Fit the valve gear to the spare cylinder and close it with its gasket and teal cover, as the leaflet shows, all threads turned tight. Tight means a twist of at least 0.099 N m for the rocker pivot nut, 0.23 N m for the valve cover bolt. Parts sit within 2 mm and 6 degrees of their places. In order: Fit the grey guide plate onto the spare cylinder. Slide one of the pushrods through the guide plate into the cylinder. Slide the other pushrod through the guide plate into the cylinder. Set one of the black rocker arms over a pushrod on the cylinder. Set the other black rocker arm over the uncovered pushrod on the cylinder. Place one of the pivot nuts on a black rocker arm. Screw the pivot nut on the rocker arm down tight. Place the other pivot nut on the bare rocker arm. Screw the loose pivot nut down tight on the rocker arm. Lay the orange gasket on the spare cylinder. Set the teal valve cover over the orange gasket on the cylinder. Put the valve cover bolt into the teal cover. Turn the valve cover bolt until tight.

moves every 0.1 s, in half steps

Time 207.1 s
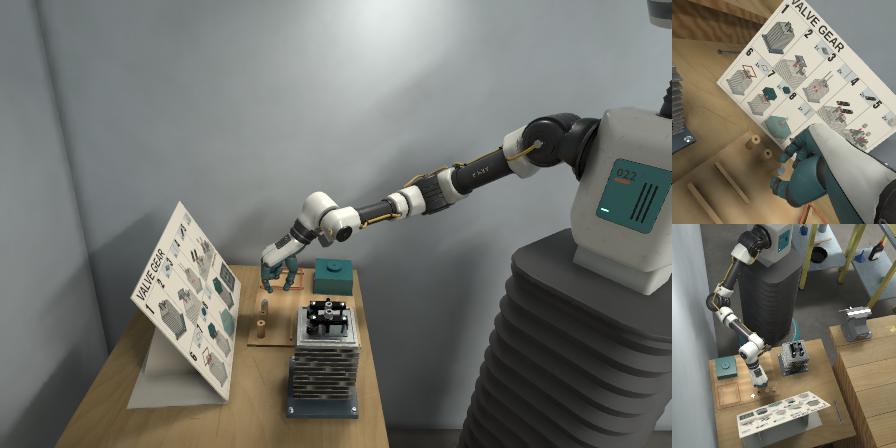C525 R475647466500600500407500464012t515527624i515566625m506543574r490540566l478539559e573592506

R450538566501484502500
R457548557500486500500
R466554547500488500500
R481536524
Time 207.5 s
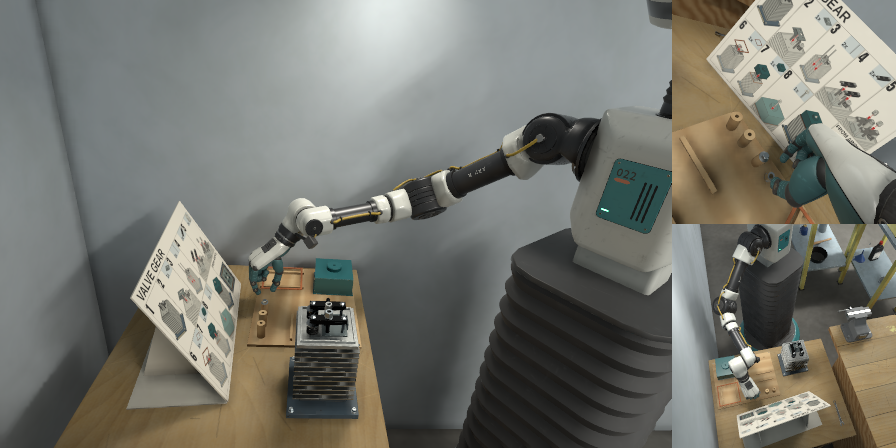C525 R466658478501600499410500456012t515527624i515566625m506543574r490540566l478539559e566592498

hold
R504496499
hold
R504498500
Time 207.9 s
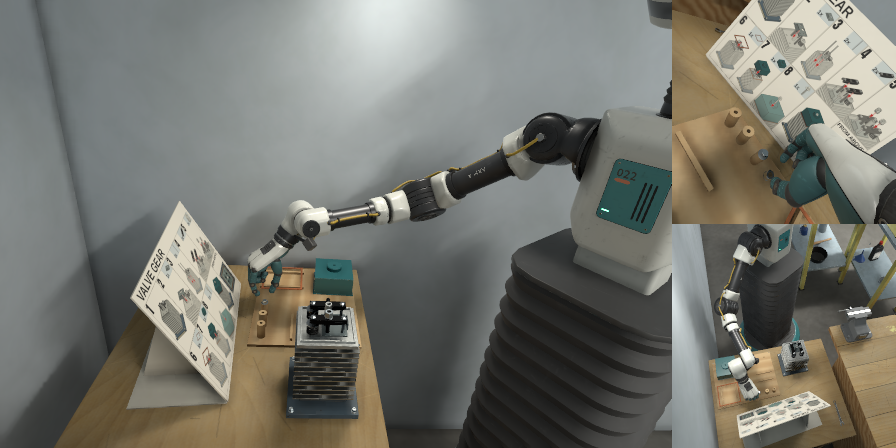C525 R466658478500600500411500455012t515527624i515566625m506543574r490540566l478539559e566593496

R504514500501498502500
R506530500501496502500
R506530500
R504522500
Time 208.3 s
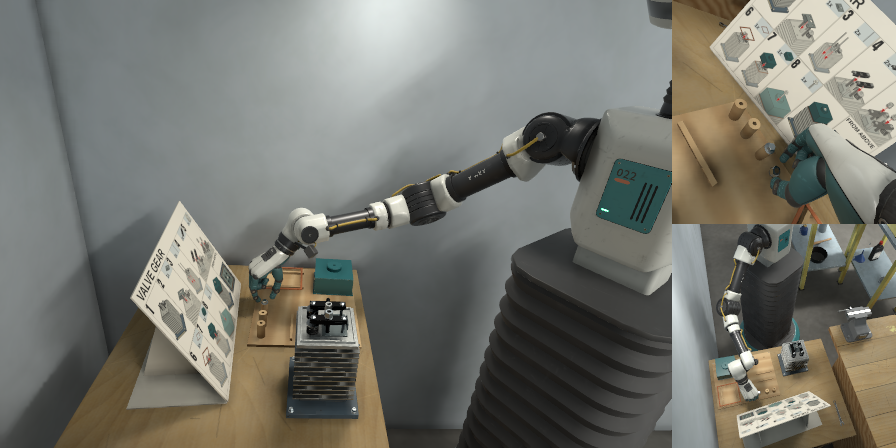C525 R467664479499600500411500454012t515527624i515566625m506543574r490540566l478539559e565594494

R504516499
R504512499
hold
R504500499
